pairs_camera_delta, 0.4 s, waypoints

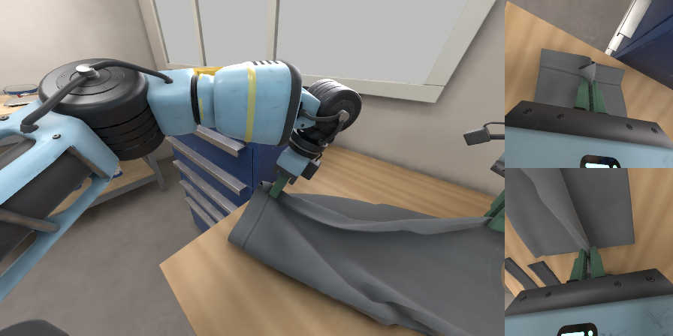R 433 94 297, -8 89 45, 51 -35 79, 9. L 56 53 397, -34 75 57, 49 -38 78, 4. Base. Head 17 34. Camera 1145, 0 -83 -56

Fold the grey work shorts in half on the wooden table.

R: position x=+6 y=+8 z=+16 rotation rx=-0.3 ry=-0.3 rz=+0.4 grip=-3 | L: position x=+3 y=+2 z=+5 rotation rx=+0.8 ry=+0.0 rz=+0.0 grip=-3 | base forward=+0 left=+0 turn_left=+0.0
